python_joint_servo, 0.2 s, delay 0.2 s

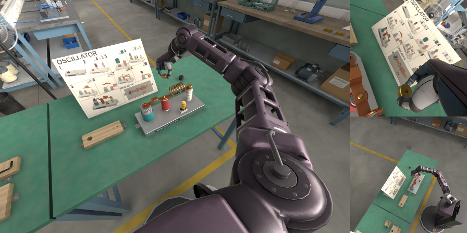R joints 72 55 -57 81 83 -69 -9, 587 -279 1044, 0 1 -100, 87 49 0, 13, tips 13 21 104, 13 56 105, 6 37 53, -9 36 47, -18 35 43. Torso joints 691. Base. Head -32 52. Camera 114 -43 1405, 52 -33 -79, -53 -85 0
arm.servo_j([1.263, 0.960, -1.000, 1.406, 1.440, -1.207, -0.158])
arm.gripper.move(0.013)
arm.move_thumb(0.013, 0.021, 0.104)
arm.move_index(0.013, 0.056, 0.105)
arm.move_middle(0.006, 0.037, 0.053)
arm.move_ring(-0.009, 0.036, 0.047)
arm.move_little(-0.018, 0.035, 0.043)
torso.move(0.691)
base.move(0.000, 0.000, 0.000)
head.move(-0.560, 0.907)

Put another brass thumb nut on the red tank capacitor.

arm.servo_j([1.263, 0.956, -1.000, 1.394, 1.443, -1.206, -0.167])
arm.gripper.move(0.000)
arm.move_thumb(0.014, 0.033, 0.101)
arm.move_index(0.015, 0.044, 0.102)
arm.move_little(-0.018, 0.035, 0.042)
base.move(-0.048, 0.034, 0.000)
